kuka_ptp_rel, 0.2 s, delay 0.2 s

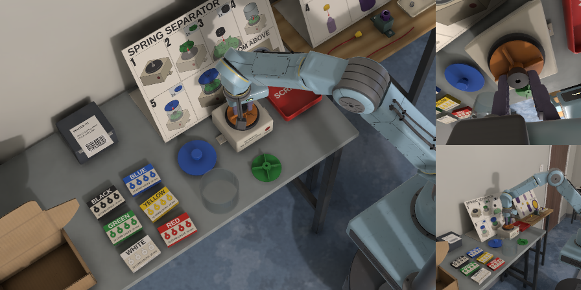R joints -35 39 -8 84 -12 68 24, 557 294 885, -1 1 -100, -29 -96 -1, 26. Torso joints 412. Camera -222 815 2521, 39 -23 -89, -57 -82 -4

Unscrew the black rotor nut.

PTP_REL {A1 4.01, A2 -0.66, A3 6.24, A4 1.53, A5 -4.39, A6 -0.83, A7 -20.82}
GRIP(0.2)
